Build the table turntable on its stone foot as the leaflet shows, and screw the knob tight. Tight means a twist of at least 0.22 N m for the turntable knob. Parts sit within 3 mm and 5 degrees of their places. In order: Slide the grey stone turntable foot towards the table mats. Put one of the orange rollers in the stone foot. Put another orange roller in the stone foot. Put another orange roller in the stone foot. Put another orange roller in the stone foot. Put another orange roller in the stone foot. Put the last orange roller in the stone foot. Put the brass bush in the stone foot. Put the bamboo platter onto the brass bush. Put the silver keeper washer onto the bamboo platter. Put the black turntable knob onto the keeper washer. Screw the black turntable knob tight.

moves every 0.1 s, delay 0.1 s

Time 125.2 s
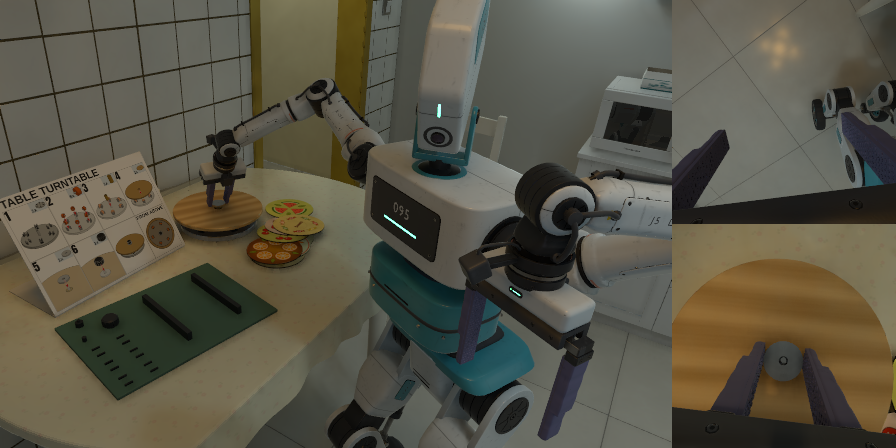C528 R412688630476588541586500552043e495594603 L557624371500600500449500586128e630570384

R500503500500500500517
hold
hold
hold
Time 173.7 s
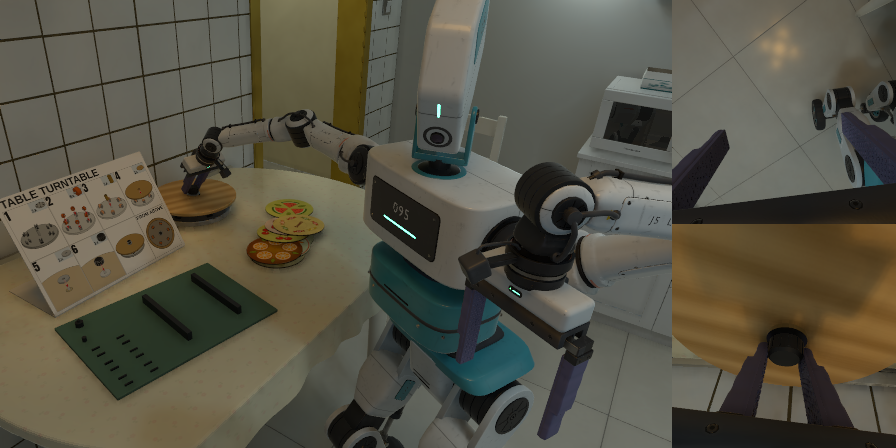C528 R384688654456580542432501427034e482614599 L557624372500600500449500586128e630570384

R495492505
R496492504501500502500
hold
hold
R498496501
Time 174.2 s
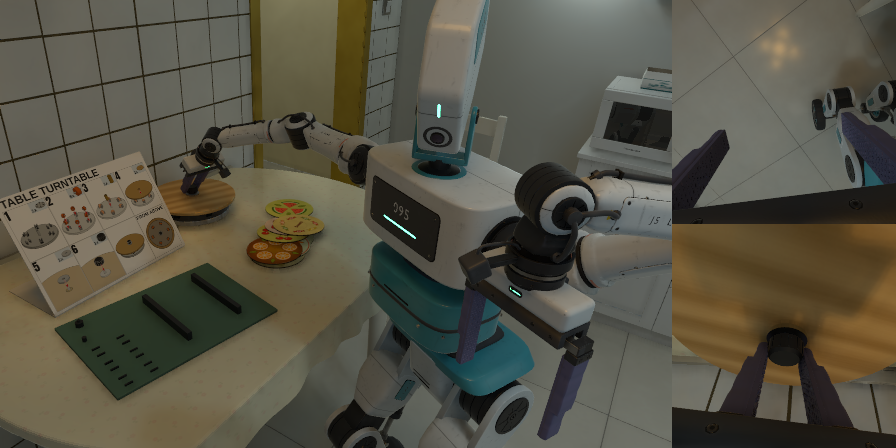C528 R384688655455579542432500427034e481615599 L557624371500600500449500586128e630570384

R500499499501501502500
R500500499501504501500
R500501499500509500500
R500501499500512500500
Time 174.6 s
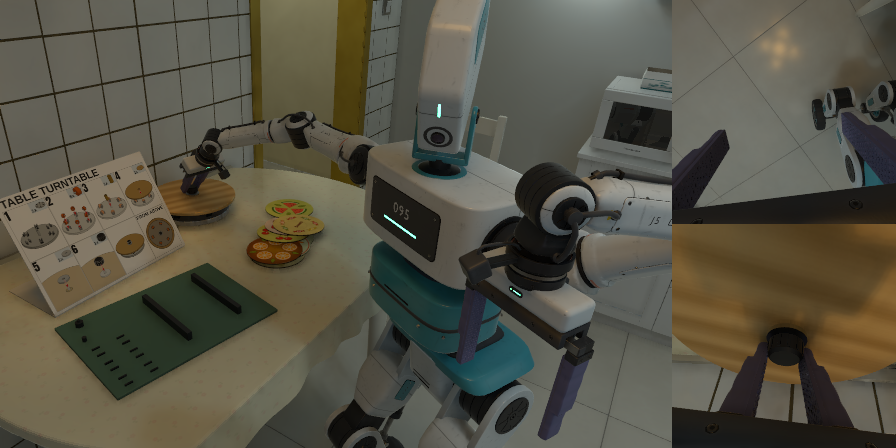C528 R384688655456578544430501429035e481615599 L557624371500600500449500586128e630570384

R500500498499511501500
R500500498499509501500
R500501497499507500500
R500499499500497500500
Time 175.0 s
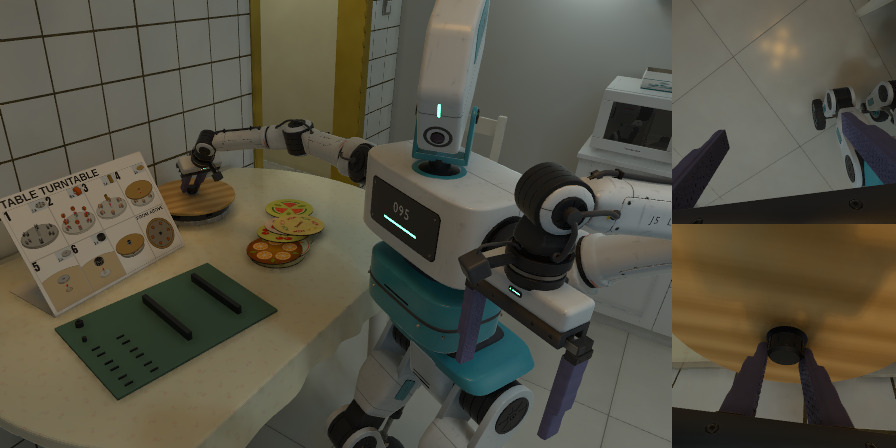C528 R384688655462578550421501439035e479620597 L557624372500600500449500586128e630570384

hold
hold
hold
hold
R500499499500499499525
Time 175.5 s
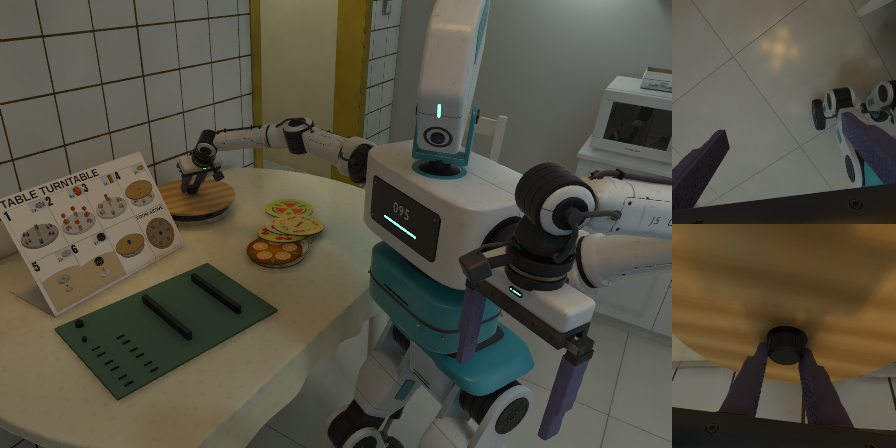C528 R384688655460578549423500437035e480619597 L557624371500600500449500586128e630570384

hold
hold
hold
hold
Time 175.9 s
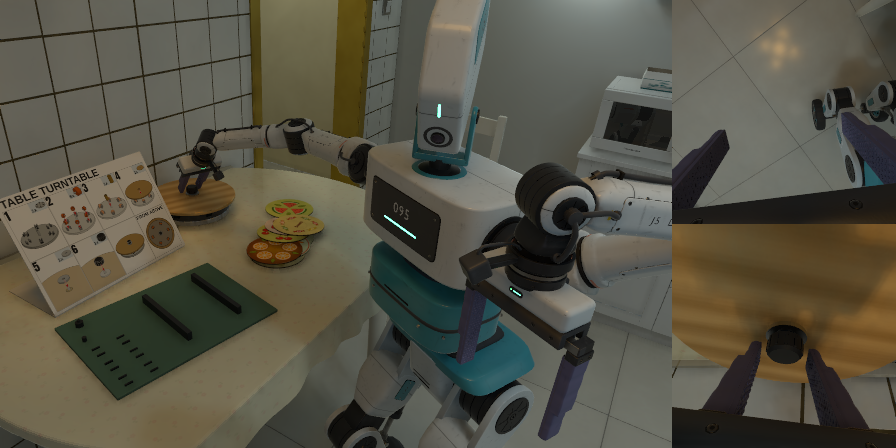C528 R384687655460578548423501436059e480619597 L557624371500600500449500586128e630570384

hold
R500499500
R500495500
R501485498
R503470496
